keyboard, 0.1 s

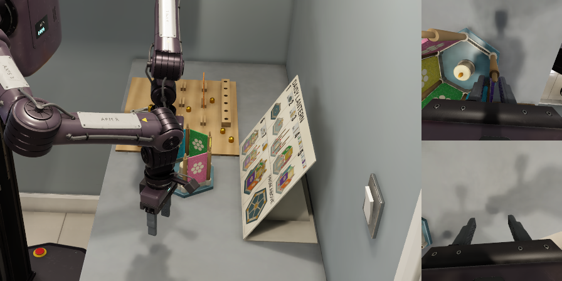R -81 1028 1147, -1 100 0, -37 0 -93, 64. L -90 1044 1445, 0 100 1, -100 -1 1, 28. Base. Camera 1123, 2 57 82, 100 -4 0

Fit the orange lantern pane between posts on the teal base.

L> r15
